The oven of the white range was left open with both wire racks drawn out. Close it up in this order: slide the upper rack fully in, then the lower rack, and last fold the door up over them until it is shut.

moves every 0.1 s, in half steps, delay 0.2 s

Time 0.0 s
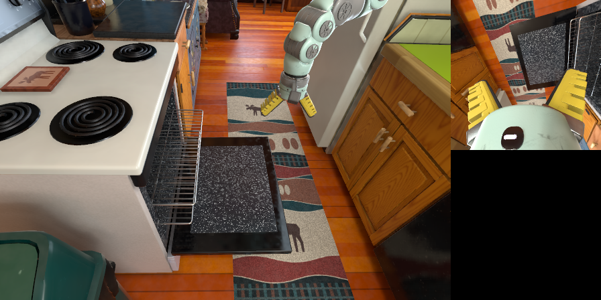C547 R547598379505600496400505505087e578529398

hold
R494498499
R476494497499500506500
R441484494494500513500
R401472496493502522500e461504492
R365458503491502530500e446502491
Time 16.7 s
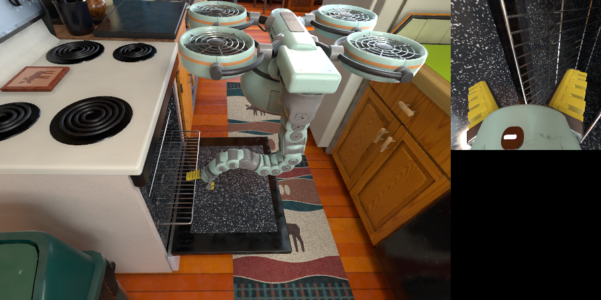C547 R476721404443582499418443498087e546687405

R500546500e500546500
R500542500e500544500
R500534500e498542501
R500522500e498530501
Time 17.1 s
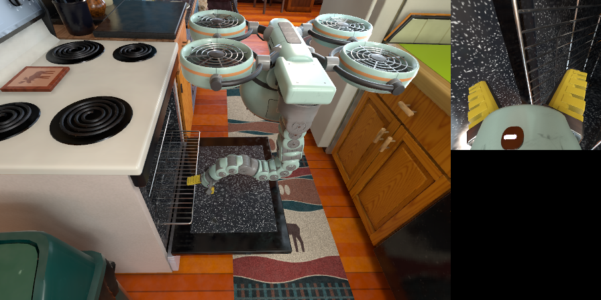C547 R476730404443582499418443498087e546696405

hold
hold
hold
hold
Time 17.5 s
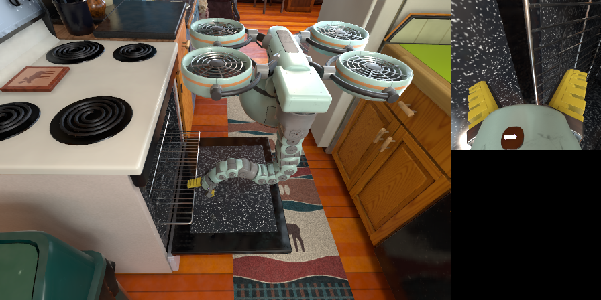C547 R476735404443582499418443498087e545703406

hold
R481504501
R463506498
R446506498499500503500
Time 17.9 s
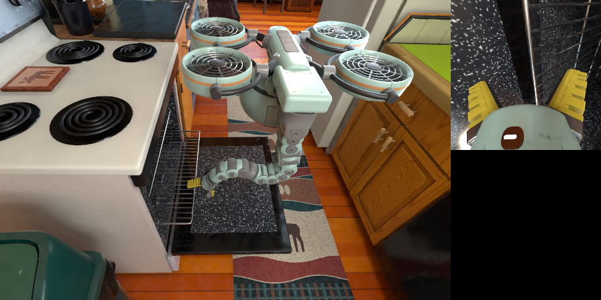C547 R476735404443582499418443498087e545702406

R441504498
R444508499
R444504499
R440504500501500504500
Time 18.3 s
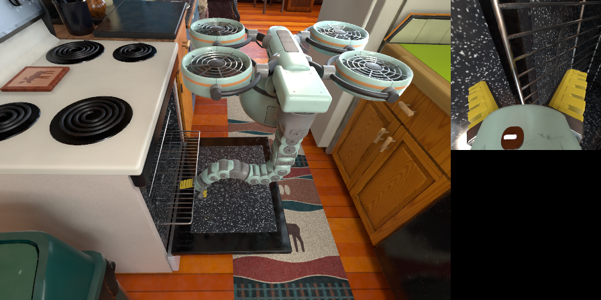C547 R465737404442581499419442498087e537702405

R427498498499500510500
R414496497499500513500
R398490498498500516500
R391486498499500517500
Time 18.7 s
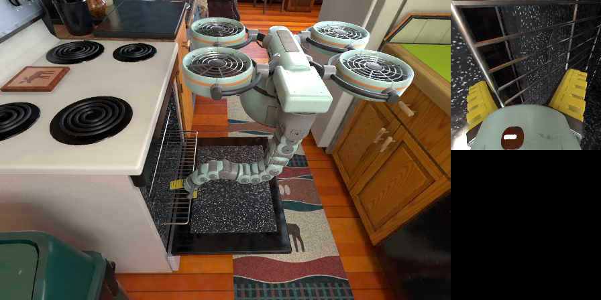C547 R453738403439580499420439498087e526701405

R393486499499500517500
R405486498498500516500
R420488498499500513500
R437490499499500510500
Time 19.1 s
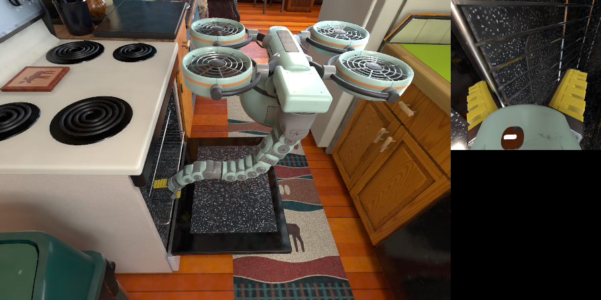C547 R433737403431573499427431498087e511696405

R451492499
R463494498501500504500
R468494499
R478494500499500503500
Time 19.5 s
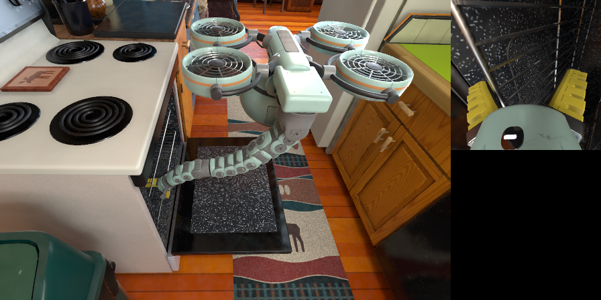C547 R422737403428569498431428498087e499690404

R486494500
hold
hold
R494494499
